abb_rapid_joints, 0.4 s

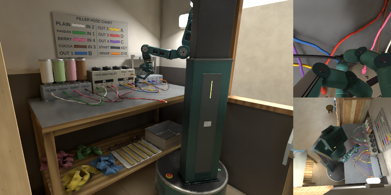R joints -69 6 96 -2 -111 -15, 204 372 97, 6 51 -86, 10 85 51, 20, tips 0 29 106, 10 6 149, -11 6 149. Torso joints 792. Base. Camera -1029 522 298, 95 -17 -25, -17 -99 1
MoveAbsJ [-69.5,6.4,95.6,-2.3,-110.8,-14.6], vmax, fine, tool0;
g_MoveTo 19.5;
Set_thumb [0.0,29.4,105.9];
Set_index [10.2,5.9,149.1];
Set_middle [-11.2,6.5,149.5];
Set_torso [792.3];
Set_base [0.0,0.0,0.0];

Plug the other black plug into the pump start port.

MoveAbsJ [-65.4,14.6,92.6,1.0,-111.7,9.6], vmax, fine, tool0;
g_MoveTo 19.3;
Set_thumb [0.0,29.3,106.0];
Set_index [-10.7,-6.1,132.3];
Set_middle [10.7,-6.5,132.7];
Set_base [0.3,0.0,0.0];
